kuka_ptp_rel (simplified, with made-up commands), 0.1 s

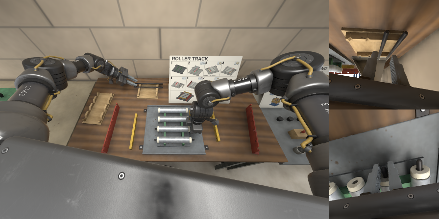R joints 87 10 -117 112 -66 -12 90, 403 -90 49, 0 0 -100, -99 -17 0, 16. L joints 76 40 -104 51 -32 42 32, 674 326 75, 25 -68 -69, 97 15 20, 26. Torso joints 820. Base. Head 10 57. Camera 119 13 662, 53 10 -84, 18 -98 0

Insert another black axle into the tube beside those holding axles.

R: PTP_REL {A1 -0.01, A2 -0.05, A3 0.00, A4 -0.06, A5 -0.01, A6 0.02, A7 0.00}
L: PTP_REL {A1 -0.39, A2 -0.77, A3 -0.36, A4 -1.79, A5 0.31, A6 1.02, A7 -0.27}
